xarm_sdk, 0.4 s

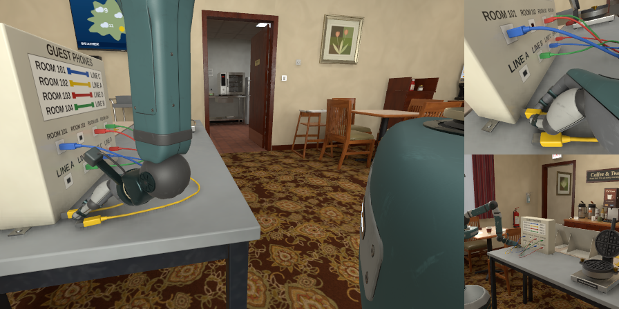R 624 99 793, 54 62 -57, 75 -66 0, 0, tips 14 34 124, 16 55 125, 6 44 71. Base. Camera 153 235 1023, 56 -78 -28, -81 -59 0
arm.set_servo_cartesian([624.4, 99.4, 793.3, -179.9, -55.2, 48.8])
arm.set_gripper_position(3)
arm.move_thumb(14.3, 33.9, 123.7)
arm.move_index(16.3, 54.8, 124.6)
arm.move_middle(6.3, 43.8, 71.0)
base.move(0.0, 0.0, 0.0)

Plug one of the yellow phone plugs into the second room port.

arm.set_servo_cartesian([622.4, 99.4, 794.3, -180.0, -55.2, 48.8])
arm.set_gripper_position(0)
arm.move_thumb(18.1, 57.3, 114.6)
arm.move_index(20.2, 34.0, 114.9)
arm.move_middle(6.4, 43.9, 66.9)
